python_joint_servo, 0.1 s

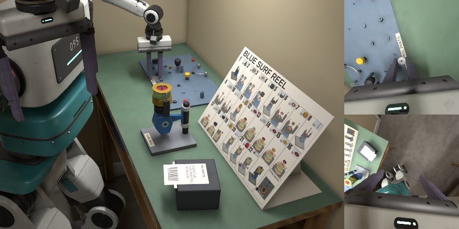R joints 164 61 -111 116 143 -115 100, 243 -279 405, 0 0 -100, -63 -78 0, 128. L joints 82 116 -102 120 83 -71 -65, 216 529 21, 0 1 -100, -93 -36 -1, 28. Torso joints 322. Base. Camera 552 -786 757, -16 81 -56, 98 20 1
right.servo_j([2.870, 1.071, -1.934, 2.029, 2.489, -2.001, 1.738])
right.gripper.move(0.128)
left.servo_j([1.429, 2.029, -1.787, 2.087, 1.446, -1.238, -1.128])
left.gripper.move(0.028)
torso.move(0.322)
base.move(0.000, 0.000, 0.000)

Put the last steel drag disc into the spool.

right.servo_j([2.870, 1.072, -1.933, 2.028, 2.489, -2.002, 1.738])
left.servo_j([1.432, 2.038, -1.753, 2.096, 1.471, -1.270, -1.118])
left.gripper.move(0.001)
